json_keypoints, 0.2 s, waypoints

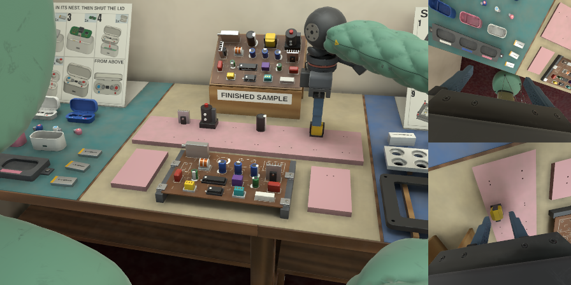R 837 -332 887, -1 0 -100, -99 12 1, 41. L 680 292 1086, 0 0 -100, 0 -100 0, 110. Camera -57 -213 1350, 85 12 -52, 12 -99 -4
{"right": {"points": [837.3, -331.7, 1007.5, 866.8, -335.5, 887.3, 806.5, -328.0, 887.7]}, "left": {"points": [680.2, 292.0, 1205.9, 679.9, 227.2, 1085.9, 679.8, 357.2, 1086.0]}}

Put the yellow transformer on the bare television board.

{"right": {"points": [842.4, -334.1, 1006.0, 872.9, -338.3, 886.1, 812.6, -330.7, 885.9]}, "left": {"points": [680.0, 292.3, 1206.0, 679.8, 227.5, 1085.9, 679.7, 357.5, 1086.1]}}
